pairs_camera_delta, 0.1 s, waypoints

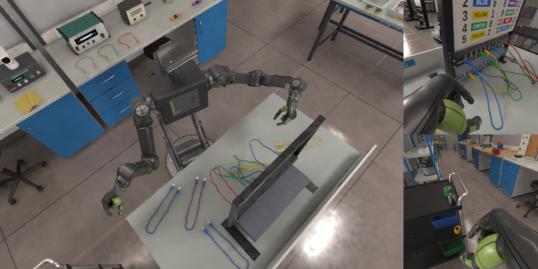R -399 362 1037, 11 92 36, -99 12 -1, 14, tips 14 26 125, 15 67 126, 6 43 74, -10 40 66, -21 39 59. L 424 -76 1271, -58 54 61, -26 -84 48, 14, tips 15 -26 124, 15 -67 125, 6 -44 74, -10 -40 66, -21 -39 60. Base. Camera 1322, -6 -49 -87

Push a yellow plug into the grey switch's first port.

R: position x=+2 y=-9 z=+6 rotation rx=-0.5 ry=-4.5 rz=-7.8 grip=+1 thumb thumb_x=+0 thumb_y=+0 thumb_z=+0 index index_x=-1 index_y=+1 index_z=+0 middle middle_x=+0 middle_y=+0 middle_z=+0 ring ring_x=+0 ring_y=+0 ring_z=+0 little little_x=+0 little_y=+0 little_z=+0 | L: position x=+25 y=+34 z=+22 rotation rx=-0.3 ry=-0.5 rz=-1.5 grip=+1 thumb thumb_x=+0 thumb_y=+1 thumb_z=+0 index index_x=-1 index_y=+0 index_z=+0 middle middle_x=+0 middle_y=+0 middle_z=-1 ring ring_x=+0 ring_y=+0 ring_z=-1 little little_x=+1 little_y=-1 little_z=-1 | base forward=+0 left=+0 turn_left=+0.0
